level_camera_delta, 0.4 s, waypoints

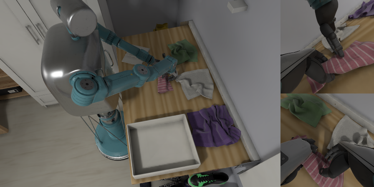R 72 1098 829, -54 84 11, 84 52 12, 37, tips 15 21 124, 21 73 126, 4 73 125. L 44 1117 888, 11 99 -10, -98 9 -16, 33, tips 15 -24 125, 21 -71 125, 4 -73 125. Base. Camera 1915, -9 84 54, 99 11 0

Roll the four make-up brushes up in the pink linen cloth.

R505490493508498485511t500494500i500505500m500506500 L501500500500500501499t500500500i500501500m500500499 B501500500
